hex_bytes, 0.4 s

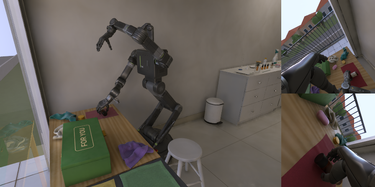R -352 692 1378, -20 93 30, -84 0 -54, 50, tips 15 14 125, 21 79 126, 4 79 126, -12 79 122, -27 82 109. L -303 140 1442, 0 100 0, 82 0 57, 96, tips 15 12 123, 21 -106 124, 4 -106 125, -13 -107 122, -28 -104 102. Base. Camera 1419, -1 35 94, 100 1 0

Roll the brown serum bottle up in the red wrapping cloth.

75C80E64780080080066E80B7D88008018288007FF8368017FF834800801830800800800800800800800000800800800800800800800800800800800800800800800800800800
